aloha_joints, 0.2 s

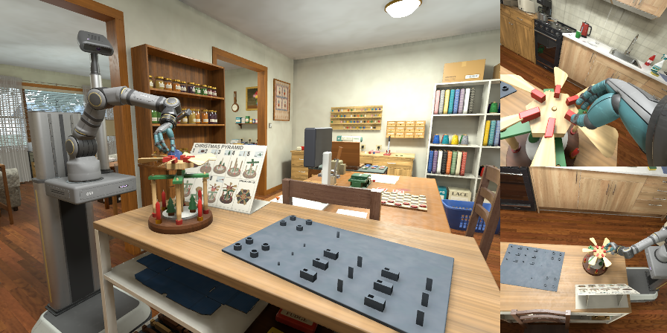R joints -3 31 22 74 -58 78 134, 596 37 1105, 43 -3 -90, 0 -100 3, 18, tips 13 24 105, 20 55 106, 6 55 106. Torso joints 578. Base. Camera 1328 -606 1190, -51 85 -16, 86 52 0
[-0.057, 0.546, 0.387, 1.299, -1.016, 1.365, 2.346, 0.23, 0.013, 0.024, 0.105, 0.020, 0.055, 0.106, 0.006, 0.055, 0.106, 0.578, 0.000, 0.000, 0.000]

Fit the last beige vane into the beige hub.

[-0.041, 0.418, 0.401, 1.346, -0.965, 1.415, 2.290, 0.49, 0.013, 0.011, 0.105, 0.020, 0.068, 0.106, 0.006, 0.068, 0.106, 0.578, 0.000, 0.000, 0.000]
